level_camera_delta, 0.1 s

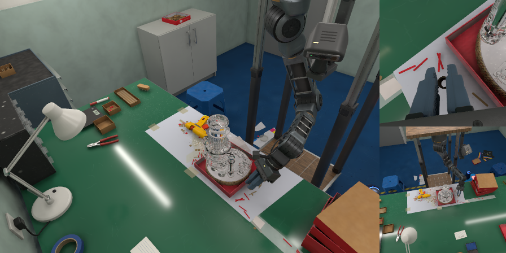R 174 845 585, -61 78 -13, -21 0 98, 15. Camera 930, -6 66 75, 100 9 0

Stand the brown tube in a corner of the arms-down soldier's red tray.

R550499528500507500498
